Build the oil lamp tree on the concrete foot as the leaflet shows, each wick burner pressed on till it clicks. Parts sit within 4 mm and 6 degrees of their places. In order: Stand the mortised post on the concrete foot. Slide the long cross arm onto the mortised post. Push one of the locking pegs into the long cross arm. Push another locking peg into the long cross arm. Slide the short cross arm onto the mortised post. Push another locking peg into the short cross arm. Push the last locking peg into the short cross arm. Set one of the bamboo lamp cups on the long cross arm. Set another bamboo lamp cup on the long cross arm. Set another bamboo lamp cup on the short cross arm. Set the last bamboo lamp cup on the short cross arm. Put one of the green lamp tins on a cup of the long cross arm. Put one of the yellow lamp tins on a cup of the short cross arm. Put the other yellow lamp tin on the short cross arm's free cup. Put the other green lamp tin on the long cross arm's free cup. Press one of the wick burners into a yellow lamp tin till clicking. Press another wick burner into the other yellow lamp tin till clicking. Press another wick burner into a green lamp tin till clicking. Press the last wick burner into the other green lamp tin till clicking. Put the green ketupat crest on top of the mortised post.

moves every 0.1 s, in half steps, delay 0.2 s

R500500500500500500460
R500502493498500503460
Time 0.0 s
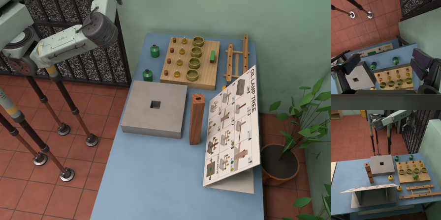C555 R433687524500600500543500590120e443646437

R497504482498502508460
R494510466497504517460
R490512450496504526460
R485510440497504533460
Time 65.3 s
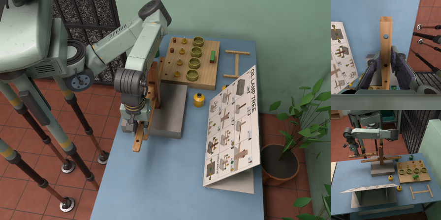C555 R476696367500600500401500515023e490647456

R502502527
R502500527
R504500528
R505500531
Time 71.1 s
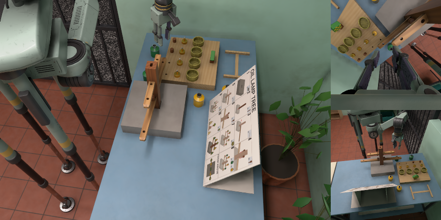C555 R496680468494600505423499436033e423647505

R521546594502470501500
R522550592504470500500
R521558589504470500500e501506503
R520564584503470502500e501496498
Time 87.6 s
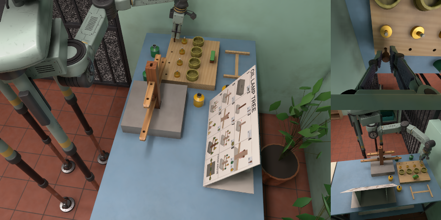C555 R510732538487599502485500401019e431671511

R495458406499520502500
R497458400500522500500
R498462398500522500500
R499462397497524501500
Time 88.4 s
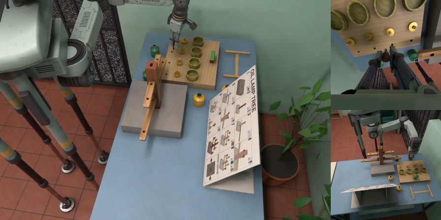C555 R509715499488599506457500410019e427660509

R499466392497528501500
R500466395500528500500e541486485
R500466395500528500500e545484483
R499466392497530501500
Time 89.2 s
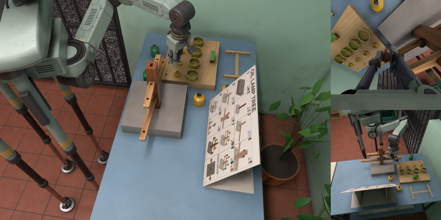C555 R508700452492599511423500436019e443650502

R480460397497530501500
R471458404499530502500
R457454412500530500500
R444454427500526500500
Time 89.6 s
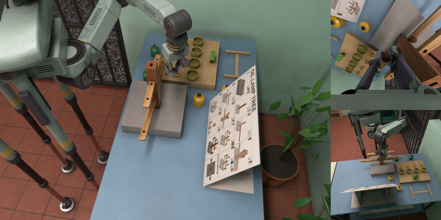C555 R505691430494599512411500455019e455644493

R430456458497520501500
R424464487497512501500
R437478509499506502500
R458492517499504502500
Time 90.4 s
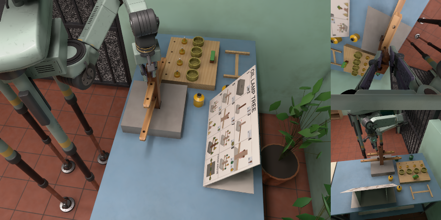C555 R484679416498599513403501478019e453638491

hold
hold
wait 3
R505510503
R508520507502500501500
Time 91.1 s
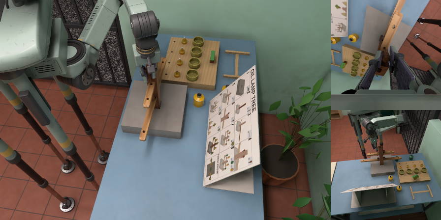C555 R483681416497599513403500477019e453639491

R506524506
R503524502
R502528501
R500534500
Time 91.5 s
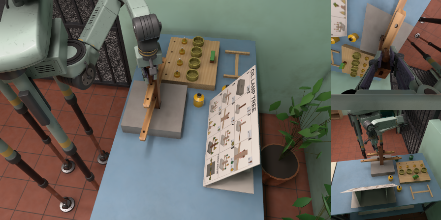C555 R484684417497599514403500477019e454640491

R500530500
R500520500
R500510500
hold
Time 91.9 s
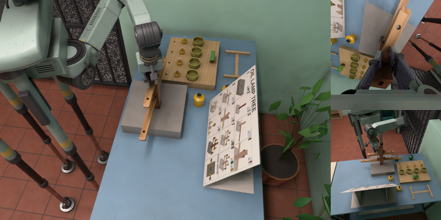C555 R485691417497599514403500477019e455643492

R500500500
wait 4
R500500500500498500509
hold
R500500500500500500500
hold
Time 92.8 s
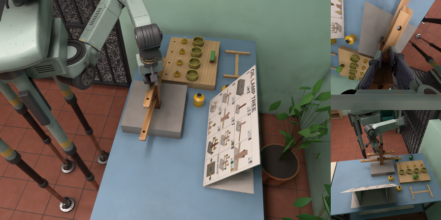C555 R485692417497599514403500477019e455643493

hold
hold
hold
hold
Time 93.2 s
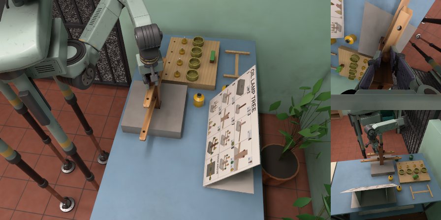C555 R485692417497599513403500477026e455643493

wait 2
R500486496
R500470493
R502458489500502500500
R507456488500504500540
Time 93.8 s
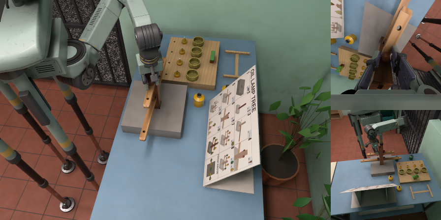C555 R485691417497599513403500477028e455642492

R527470481500508500540
R550492471502510501540
R571518463502514501540
R583538459503518499500
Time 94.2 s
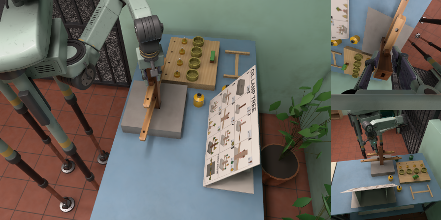C555 R487682414497599513402500480036e457639489

R589550467503520499500
R596554480501520498500
R597554502501520498500
R595552520501518498500
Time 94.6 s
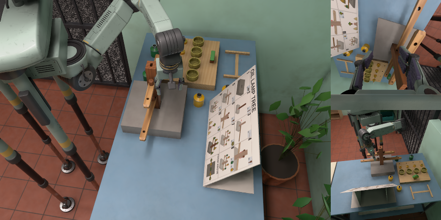C555 R504689406498599516400499492071e471641479

R592550534502518497500
R592548545502520497500
R585550548501520498500
R578554549501518498500
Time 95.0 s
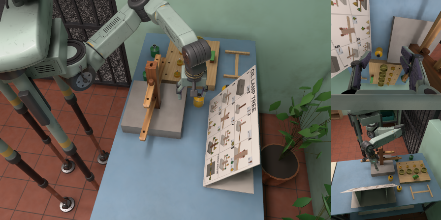C555 R525700409500598517400499506076e479650476

R561554539502516497500
R540550526502512497500
R521538515501508498500
R509524505501506498500
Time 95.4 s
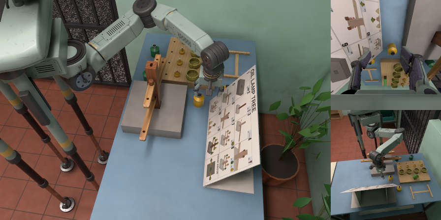C555 R541711419503598518402499519076e482657477

R502512501
hold
hold
hold
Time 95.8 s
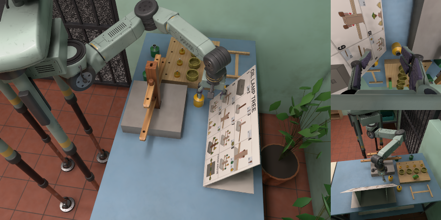C555 R544717421504598519403500524076e482660477

B500502500
B498506500
R499500502 B496513500
B493520500
B492526500
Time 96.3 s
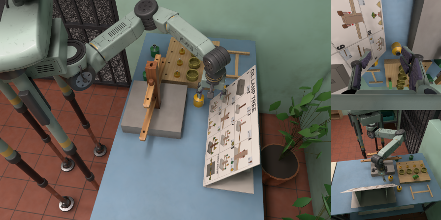C555 R544717421504598519403500524076e482660478

B490532500
B489535499
B488538499
B488540500
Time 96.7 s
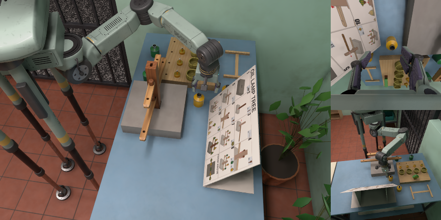C555 R538717432504598519403500524076e476660488

B487540500
B488539500
B489536499
B490532499
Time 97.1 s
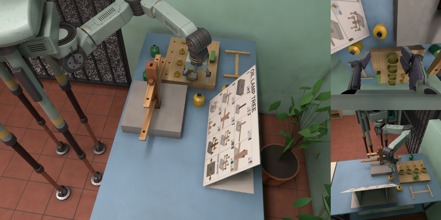C555 R530717448504598519403500524076e468660504

B491528500
B492523500
B494518500
B497511500
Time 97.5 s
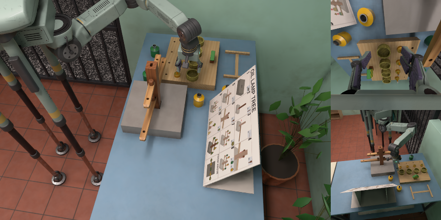C555 R523717461505598519403500524076e461660517

hold
hold
hold
hold
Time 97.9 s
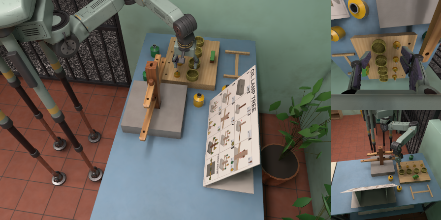C555 R520717466505598519403500524076e458660522

hold
hold
R502500501
R509494508500504500500
R520492514500508500500
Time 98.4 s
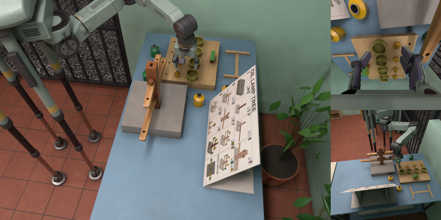C555 R520717465504598519403500524076e458660522

R532504524501514498500
R541524529503518499500
R531542523503518499500
R514548511501514498500
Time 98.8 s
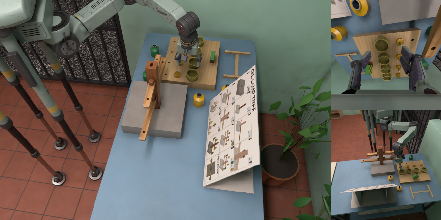C555 R524717468506598519405500530076e458660522

R503538502
R500524500500502500500
R500510500
hold
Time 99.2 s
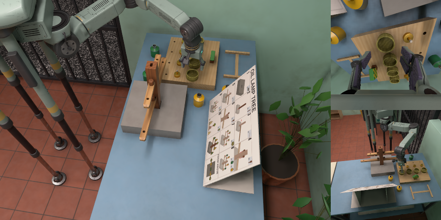C555 R529726472508598519408500539076e459665523

R500500500
hold
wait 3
R500514500
R500532500499502497500
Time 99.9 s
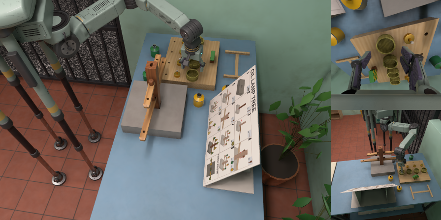C555 R529727472508598519408500540076e459666523

R501546498
R500552500
R500542500
R500526500
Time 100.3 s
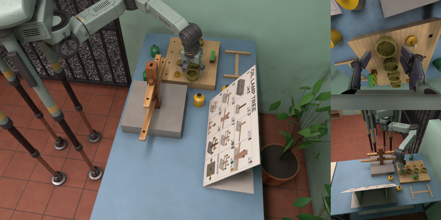C555 R529733472509598519409501541076e459669524

R500510500
hold
hold
R500500500500500500480
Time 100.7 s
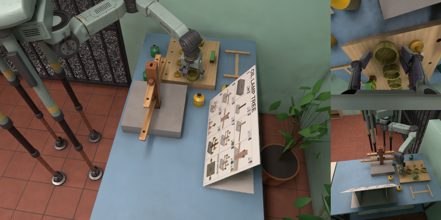C555 R529740472509598519409501541076e459672524

hold
hold
hold
hold
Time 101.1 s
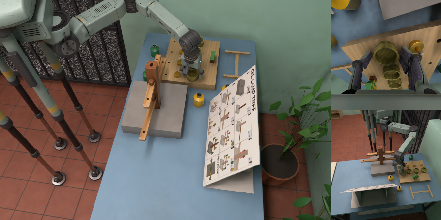C555 R529740472509598519409501541073e459672524

hold
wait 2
R500486500
R500470500
R499454497
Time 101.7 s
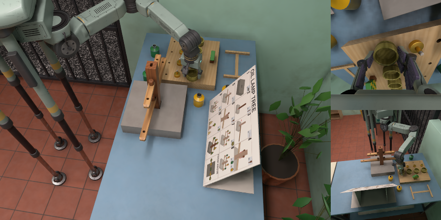C555 R529740472509598519409501541058e459672524

R496444488
R488436462
R480434439
R475436420
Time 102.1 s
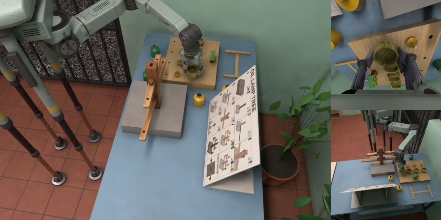C555 R528731470509598519409501541058e459667523

R474442415
R472446411
R471448408
R471452408
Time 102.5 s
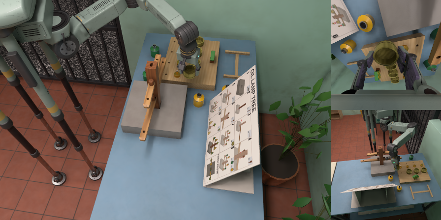C555 R524719457509598519409501541058e463659515

R469454407e523482437
R468452409
R467454411
R463452410
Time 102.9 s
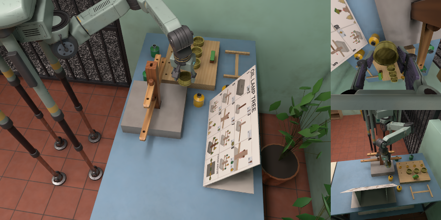C555 R517706434509598519409501541058e468654502

R462454412
R457454412
R452456416
R447454417
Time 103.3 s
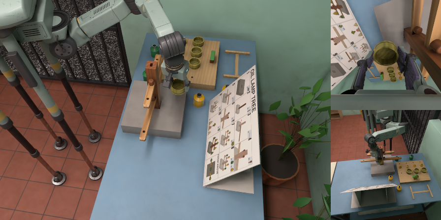C555 R509695415509598519409501541058e471648486

R442456421
R433460430
R424470436
R421492441
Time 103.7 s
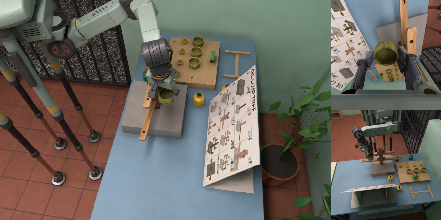C555 R499687398509598519409501540058e471643471

R427520450
R445556463
R463582476
R481580489
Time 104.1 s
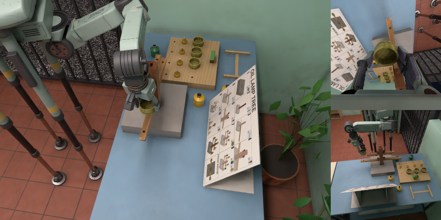C555 R481684383510598519409501541058e469640461

R493564496
R498542499
R502524501
R502510501
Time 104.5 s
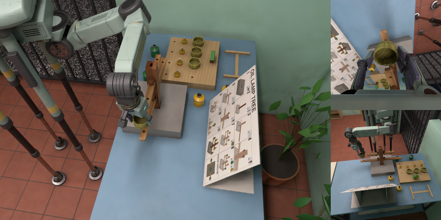C555 R476700380509598519409501541058e472646458

R500502500
hold
hold
hold
hold
